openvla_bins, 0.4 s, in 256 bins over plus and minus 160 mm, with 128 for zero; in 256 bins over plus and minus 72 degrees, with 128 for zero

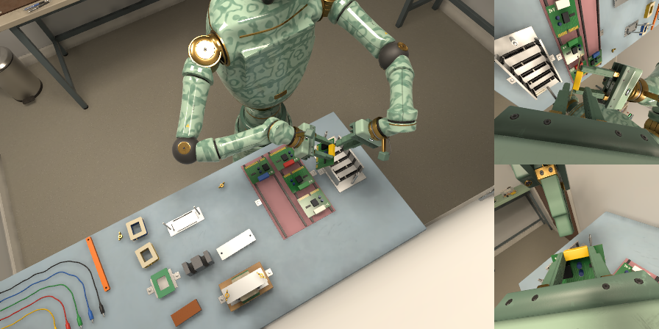R 278 -50 1100, 90 28 34, -13 91 -39, 43. L 318 -66 1067, -55 29 78, -83 -30 -47, 26. Base. Camera 1175, -7 -41 -91

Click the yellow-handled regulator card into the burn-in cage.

132 126 128 126 129 125 77 127 129 129 128 128 128 61 128 128 128
